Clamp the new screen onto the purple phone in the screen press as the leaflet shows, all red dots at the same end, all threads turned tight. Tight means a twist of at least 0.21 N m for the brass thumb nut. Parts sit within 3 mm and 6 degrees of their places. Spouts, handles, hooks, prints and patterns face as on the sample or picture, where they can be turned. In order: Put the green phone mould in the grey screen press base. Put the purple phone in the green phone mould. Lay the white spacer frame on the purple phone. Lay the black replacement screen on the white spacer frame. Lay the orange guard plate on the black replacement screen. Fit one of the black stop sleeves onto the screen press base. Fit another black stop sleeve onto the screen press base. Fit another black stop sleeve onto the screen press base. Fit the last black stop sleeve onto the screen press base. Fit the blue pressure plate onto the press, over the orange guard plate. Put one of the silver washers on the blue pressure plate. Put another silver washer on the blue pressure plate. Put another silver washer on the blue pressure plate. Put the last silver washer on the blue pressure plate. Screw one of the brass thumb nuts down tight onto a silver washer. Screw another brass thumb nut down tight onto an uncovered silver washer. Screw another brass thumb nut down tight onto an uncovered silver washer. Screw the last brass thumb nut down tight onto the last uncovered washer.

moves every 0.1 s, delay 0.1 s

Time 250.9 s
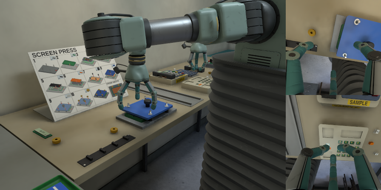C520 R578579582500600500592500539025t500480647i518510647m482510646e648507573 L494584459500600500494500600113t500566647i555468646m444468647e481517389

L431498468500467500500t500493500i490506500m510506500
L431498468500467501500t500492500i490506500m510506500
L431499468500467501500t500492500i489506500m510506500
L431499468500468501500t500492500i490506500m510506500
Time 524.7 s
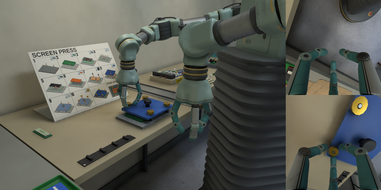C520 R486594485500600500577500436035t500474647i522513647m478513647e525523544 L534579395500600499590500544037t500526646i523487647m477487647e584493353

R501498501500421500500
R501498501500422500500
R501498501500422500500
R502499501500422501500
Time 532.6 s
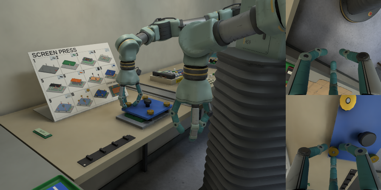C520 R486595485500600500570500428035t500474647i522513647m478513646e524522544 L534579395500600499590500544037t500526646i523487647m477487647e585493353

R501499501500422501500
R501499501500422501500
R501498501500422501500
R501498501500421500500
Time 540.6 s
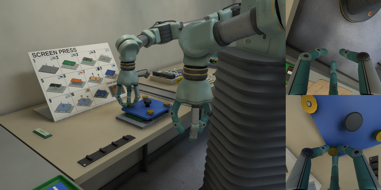C520 R486595485500600500488500401020t500480647i514510646m489513645e526529544 L534579394500600499590500544037t500526646i523487647m477487647e585494353

hold
hold
hold
hold
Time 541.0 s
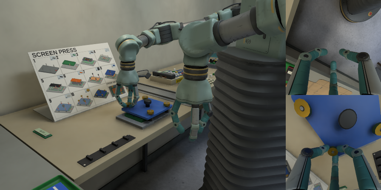C520 R486595485500600500482500402020t500479647i515510646m489513645e526529544 L534579394500600499590500544037t500526646i523487647m477487647e585494353

Rt501508497i489497495m504490496
Rt500501500i500500501m501500500
R500497502t500499500i501501500m499500500
Rt500497500i502502500m497500500
Rt500496500i502502499m496500500
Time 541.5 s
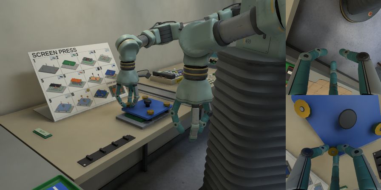C520 R486595485500600499481499402024t500478647i517510647m489516646e526529544 L534579395500600499590500544037t500526646i523487647m477487647e584494353

Rt500493499i507505499m491501500
Rt500486500i516510499m482505501
Rt500480500i521512500m477508501
Ri515508500m482506501
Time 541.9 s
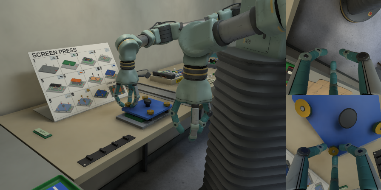C520 R486595485500600499481499402048t500466647i528517647m476518646e526529544 L534579395500600499590500544037t500526646i523487647m477487647e584494353

Rm489504500
Rm495501500
hold
R502494502
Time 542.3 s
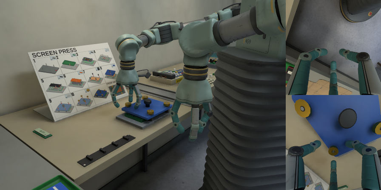C520 R486595485500600499481499402074t500454647i539523647m461523647e526529544 L534579395500600499590500544037t500526646i523487647m477487647e585494353

R502485502
R503471502500499500500
R506458503500498500500
R514451506500493500500
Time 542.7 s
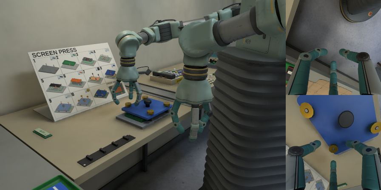C520 R487588485500600500482499402074t500454647i539523647m461522647e525524546 L534579395500600499590500544037t500526646i523487647m477487647e585494353

R525451511500488500500
R533455514500483500500
R537460517500481500500
R534466515500483500500
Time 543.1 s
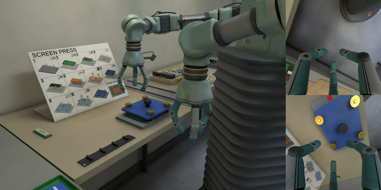C520 R493575488499600499494499400074t500454647i539523647m461522647e525517551 L534579395500600499590500544037t500526646i523487647m477487647e585494353

R529473513501486499500
R520481509501490499500
R512489505
hold
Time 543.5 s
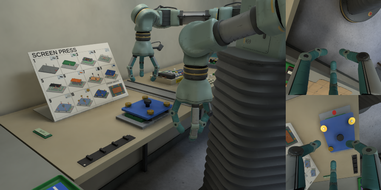C520 R502567492499600500509500400074t500454647i539523647m461522647e526511558 L534579395500600499590500544037t500526646i523487647m477487647e585494353

hold
hold
hold
hold
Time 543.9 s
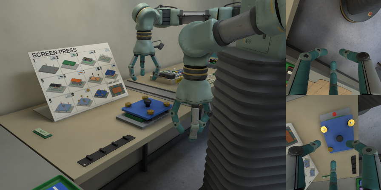C520 R503566492500600500510500401074t500454647i539523647m461522647e526510559 L534579395500600499590500544037t500526646i523487647m477487647e584494353

hold
hold
hold
hold
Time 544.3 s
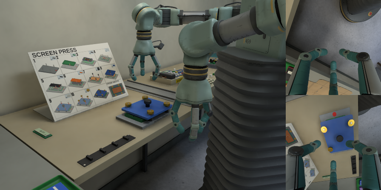C520 R503566492500600500510500401074t500454647i539523647m461522647e526510559 L534579395500600499590500544037t500526646i523487647m477487647e585494353

done
